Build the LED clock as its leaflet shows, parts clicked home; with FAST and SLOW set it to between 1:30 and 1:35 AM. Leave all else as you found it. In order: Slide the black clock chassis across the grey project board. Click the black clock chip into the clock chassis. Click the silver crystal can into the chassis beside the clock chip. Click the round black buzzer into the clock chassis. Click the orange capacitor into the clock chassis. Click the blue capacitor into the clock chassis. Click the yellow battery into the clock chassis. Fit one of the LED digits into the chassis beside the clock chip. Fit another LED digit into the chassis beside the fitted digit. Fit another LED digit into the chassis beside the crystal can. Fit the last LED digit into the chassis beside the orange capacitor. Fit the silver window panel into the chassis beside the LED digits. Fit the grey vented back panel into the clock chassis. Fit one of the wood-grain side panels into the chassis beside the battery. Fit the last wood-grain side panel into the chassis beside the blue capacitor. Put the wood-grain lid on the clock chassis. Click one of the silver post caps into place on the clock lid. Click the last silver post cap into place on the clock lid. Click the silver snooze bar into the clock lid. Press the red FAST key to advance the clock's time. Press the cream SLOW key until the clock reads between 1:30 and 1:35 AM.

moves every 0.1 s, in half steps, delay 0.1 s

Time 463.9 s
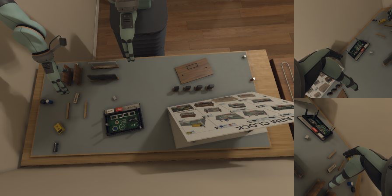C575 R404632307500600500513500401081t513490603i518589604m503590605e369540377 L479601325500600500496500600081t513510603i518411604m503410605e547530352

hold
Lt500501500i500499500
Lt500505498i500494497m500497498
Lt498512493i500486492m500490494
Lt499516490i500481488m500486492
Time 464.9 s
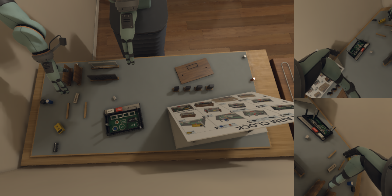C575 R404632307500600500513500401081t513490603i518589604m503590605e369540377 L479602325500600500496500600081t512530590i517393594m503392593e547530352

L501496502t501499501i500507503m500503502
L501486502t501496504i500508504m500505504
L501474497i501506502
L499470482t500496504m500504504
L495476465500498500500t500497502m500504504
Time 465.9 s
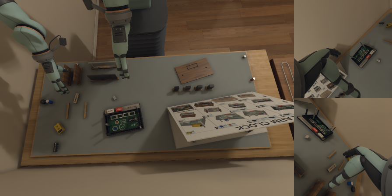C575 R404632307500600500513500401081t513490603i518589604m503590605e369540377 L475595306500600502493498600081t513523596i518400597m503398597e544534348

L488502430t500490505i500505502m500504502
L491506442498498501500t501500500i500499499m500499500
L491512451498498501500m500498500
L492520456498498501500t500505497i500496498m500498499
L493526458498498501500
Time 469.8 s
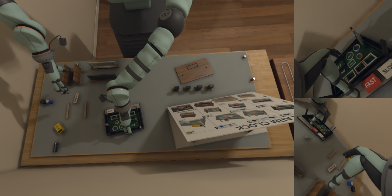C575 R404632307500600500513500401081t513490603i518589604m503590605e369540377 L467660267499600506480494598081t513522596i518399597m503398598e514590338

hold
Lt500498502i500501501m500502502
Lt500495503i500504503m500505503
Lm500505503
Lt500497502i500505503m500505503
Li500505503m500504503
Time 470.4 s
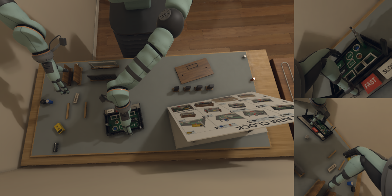C575 R404632307500600500513500401081t513490603i518589604m503590605e369540377 L467660267499600506480494598081t513518599i518403599m503403601e514591338

Lt500499501i500504503
L503496505t500498501i500500501m500501500
Lt500498501i500500499m500500499
Lt500499500i500506503m500502501
Lt500496501i500509504m500504502
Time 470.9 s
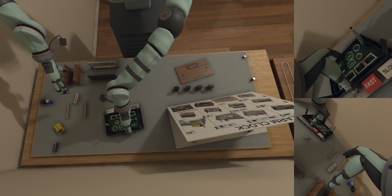C575 R404632307500600500513500401081t513490603i518589604m503590605e369540377 L467660267499600506481494598081t513515601i518404601m503405602e514591338

Lt500493502i500511504m500506502
Lt500493502
Lt500493502
Lt500492502
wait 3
L514498508500506500500
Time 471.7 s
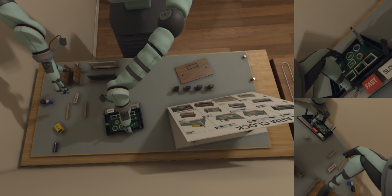C575 R404632307500600500513500401081t513490603i518589604m503590605e369540377 L467660267499600506480494598081t513513601i518406602m503406603e514591338

L527498514500510500500
L545498520500516500500t497495501i499509503
L558500526500520500500
L560500536500516500500t494495501
L550498544500510500500e563468492
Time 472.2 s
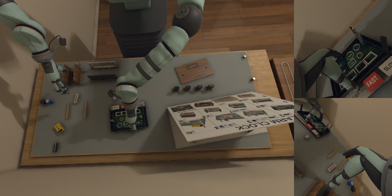C575 R404632307500600500513500401081t513490603i518589604m503590605e369540377 L475660270499600505492495600081t516514601i518406602m504407603e528585334

L538498554e547468497
L527500563e538474500
L522500566t497495501i500508503m501503501e532480502
L520500567t498496501e527482502
L518500568i500507503e523484503
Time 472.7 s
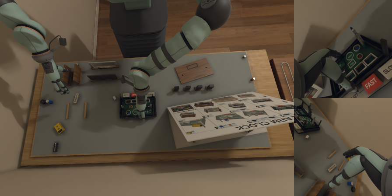C575 R404632307500600500513500401081t513490603i518589604m503590605e369540377 L484660285500600505496495600081t512514601i518406602m504406603e542576333

L517500567t499497501e518484503
L517500567t499498500m500503500
L517500570t499500499i500506502
L517500567t499501499m499502500
L515500563t499498501
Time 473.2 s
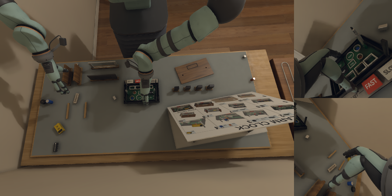C575 R404632307500600501513501401081t513490603i518589604m503590605e369540377 L489660302500600505496495600081t512515601i518406602m504407603e548571334

L515498556t500493503i499507503m500503501
L512498547t500491503
L509500534t500489503i499509504m500505502
L507500524t500493502
Lt500496501i500508503m500504501
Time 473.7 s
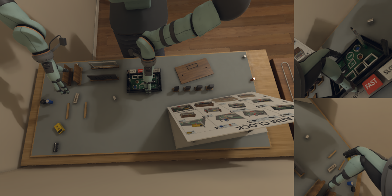C575 R404632307500600500513500401081t513490603i518589604m503590605e369540377 L492659315500600505496495600081t512514601i518406602m504407604e551569335

Lt500498500i500507503m500503501
Lt499499500
Lt499500500i499506503
Lm500502501
Lm500502500
L503500505503500501500t500499500i500504502m500501500
Lt500499500i500501500
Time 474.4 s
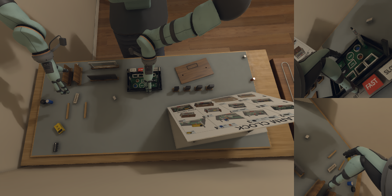C575 R404632307500600500513500401081t513490603i518589604m503590605e369540377 L492659316500600505496495600081t513515601i518406602m504407604e551569335

Lt500500499i500499500m500499500
Lt500501499i500498499m500498499
Lt500502499i500498499m500498499
Lt500503499i500498499m500498499
Lt500505498i500494496m500494496
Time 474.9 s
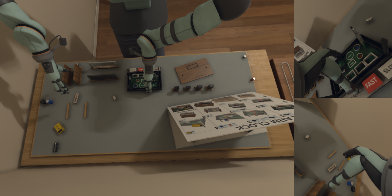C575 R404632307500600500513500401081t513490603i518589604m503590605e369540377 L492660317500600506496494600081t513517599i518403601m504404603e551569335

L501498502t499505497i499495495
Lt498502498i499497497
Lt500501499i500500499m500499499
hold
Li500501501
L501496502
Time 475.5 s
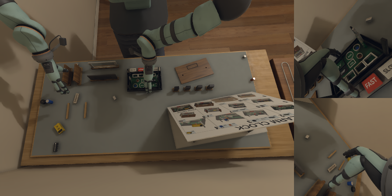C575 R404632307500600500513500401081t513490603i518589604m503590605e369540377 L492660317500600506496494600081t512522597i518399597m504399599e551570335

L501484502
L502472503i500501500
L502466503
L501464502
L503470501
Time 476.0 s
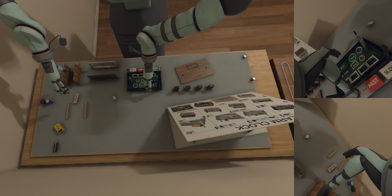C575 R404632307500600500513500401081t513490603i518589604m503590605e369540377 L492654317500600506496494600081t513522597i518400598m504399599e552566336

L503480501
L501490502
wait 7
L501498502
hold
hold
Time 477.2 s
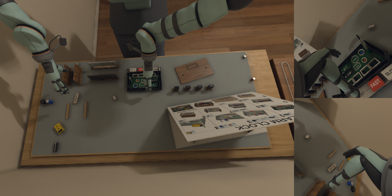C575 R404632307500600500513500401081t513490603i518589604m503590605e369540377 L492651317500600506496494600081t513522597i518400598m504399599e552563336

R502480503e497498507 L501480502e498482504
R502462503e491496520 L503462501
R502442503e484498528 L504442502
R502430503e483498534 L507428503497502499500
R502432503e491494527 L511426503
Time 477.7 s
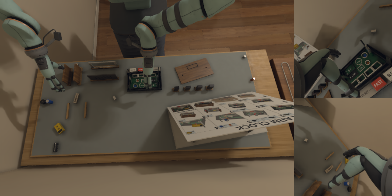C575 R404621307500600500513500401081t513490603i518589604m503590605e365540384 L492640317500600505497495600081t513522597i518400598m504399599e554553340

R502444503 L513432502
R503458501 L516438500500502500500
R503474501 L519442500
R502486503 L522444501
L526450501498502501500
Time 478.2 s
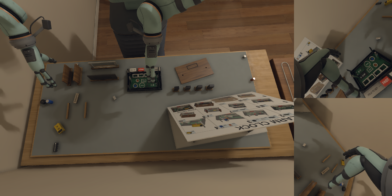C575 R405612307500600500513500401081t513490603i518589604m503590605e364539388 L496624316500600505498495600081t513522597i518400598m504399599e561544345

L529454501
L533456501499500498500
L539458499499500498500
R501496502 L544460499
L549466500500502500500
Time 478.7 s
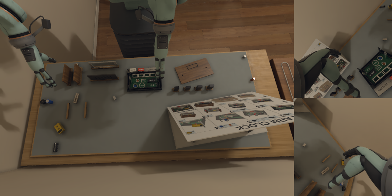C575 R405612307500600500513500401081t513490603i518589604m503590605e364540388 L505612316500600503499497600081t513522597i518400598m504399599e571539354

L552472501
L556476499499502498500
L557482498
L563486499
L570490500498500501500
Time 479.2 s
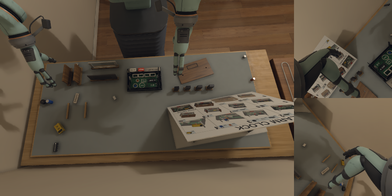C575 R405611307500600500513500401081t513490603i518589604m503590605e364540388 L520606315500600503501497600081t513522597i518400598m504399599e586540364

L581494498497502499500
L590496497
L597498497500502500500
L599498498497502499500
L595498498497502499500
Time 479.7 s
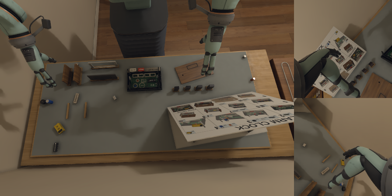C575 R405611307500600500513500401081t513490603i518589604m503590605e364540388 L544606314500600501503499600081t513522597i518400598m504399599e602548381

L585500497
L567508499499502498500
L551514499
L529514498
L514512501
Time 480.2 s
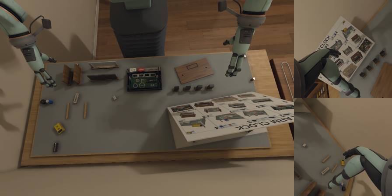C575 R405611307500600500513500401081t513490603i518589604m503590605e364539388 L564608313500600500505500600081t513522597i518400598m504399599e609555396

L504508502
hold
hold
hold
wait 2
R498498501 L497496502
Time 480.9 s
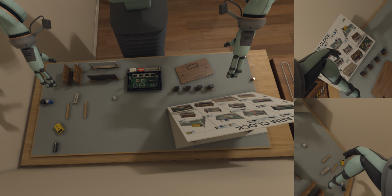C575 R405611307500600500513500401081t513490603i518589604m503590605e364539388 L565610313500600500505500600081t513522597i518400598m504399599e609555396

hold
hold
hold
R499502503 L501502502
R498516501e508508493 L500516500e503524493
R500534500e508524490 L499534498e506550491
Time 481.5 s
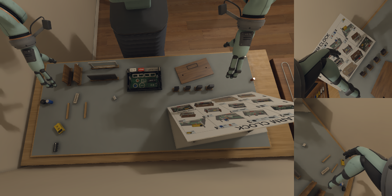C575 R404613307500600500513500401081t513490603i518589604m503590605e365540387 L564612313500600500505500600081t513522597i518400598m504399599e610557395

R502548499e504540488 L501548497503500501500e506562491
R502550499502500499500e499544491 L502550499e506560494
R498544501e494550494 L499544503e505556497
R498536504e491554496 L498538504e505552497
R499532505e491554496 L498534504e503550498
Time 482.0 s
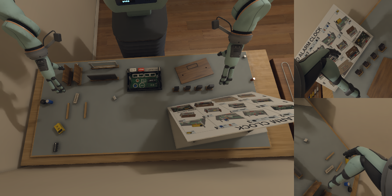C575 R405626306500600501513501401081t513490603i518589604m503590605e364550386 L564625312500600501505499600081t513522597i518400598m504399599e611570394

R500532504e493550497 L500532504e502546499
R500530504e500542500 L502528503e500544500
R500520504498500501500e510530508 L500520504498500501500e499540503
R499504505e513512511 L500504504497500499500e499522505
R500494507
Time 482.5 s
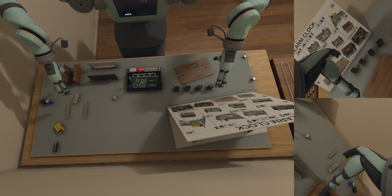C575 R405635306500600500513500401081t513490603i518589604m503590605e363562387 L564633313500600500505500600081t513522597i518400598m504399599e611583395

L499494505
hold
hold
hold
Rm500497500
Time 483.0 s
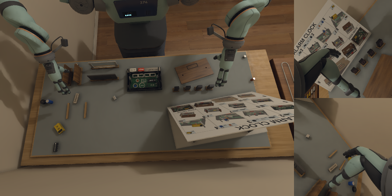C575 R405634307500600500513500401081t513490603i518589604m503590605e364562388 L564632313500600500505500600081t513522597i518400598m504399599e611583395

Ri498500500m500480498
Ri496500500m500457483
Ri496500500m501454463
Ri497500500m502471463
Rm501489478
